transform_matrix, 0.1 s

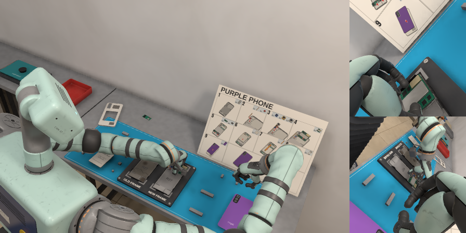R 509 -360 169, 0 0 -100, -13 99 0, 1, tips 15 29 91, 15 50 92, 6 36 62. L 531 -88 20, 4 2 -100, -98 -17 -4, 17, tips 14 -17 91, 14 -57 92, 5 -37 63. Base. Camera -193 -598 1053, 60 46 -66, 63 -77 4
right matrix: -0.992 -0.129 0.001 0.509 -0.129 0.992 0.001 -0.360 -0.001 0.001 -1.000 0.169; gripper: 0.001; thumb: 0.015 0.029 0.091; index: 0.015 0.050 0.092; middle: 0.006 0.036 0.062
left matrix: 0.174 -0.984 0.039 0.531 -0.985 -0.173 0.023 -0.088 -0.016 -0.042 -0.999 0.020; gripper: 0.017; thumb: 0.014 -0.017 0.091; index: 0.014 -0.057 0.092; middle: 0.005 -0.037 0.063
base: 0.000 0.000 0.000

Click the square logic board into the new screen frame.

right matrix: -0.992 -0.129 0.001 0.509 -0.129 0.992 0.001 -0.360 -0.001 0.000 -1.000 0.169; thumb: 0.014 0.029 0.091; middle: 0.006 0.037 0.062
left matrix: 0.174 -0.984 0.026 0.530 -0.985 -0.173 0.020 -0.087 -0.015 -0.029 -0.999 0.019; gripper: 0.012; thumb: 0.014 -0.021 0.091; index: 0.014 -0.052 0.092; middle: 0.005 -0.037 0.062
